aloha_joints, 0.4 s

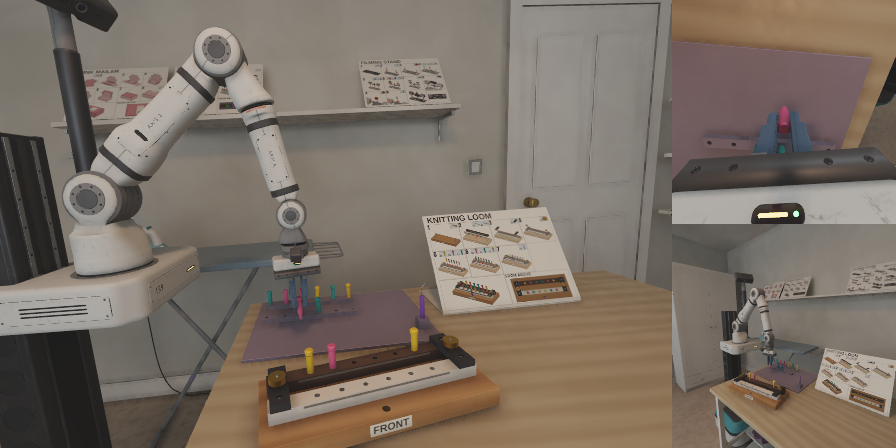R joints -5 40 127 1 13 81, 465 37 102, 0 1 -100, -98 -22 0, 14. Torso joints 604. Base. Camera 550 -695 406, 2 99 -15, 100 -3 -6
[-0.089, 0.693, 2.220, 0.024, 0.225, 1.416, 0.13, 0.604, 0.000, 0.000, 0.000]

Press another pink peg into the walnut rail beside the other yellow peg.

[0.095, 0.753, 1.939, 0.001, 0.443, 1.253, 0.00, 0.604, 0.000, 0.000, 0.000]
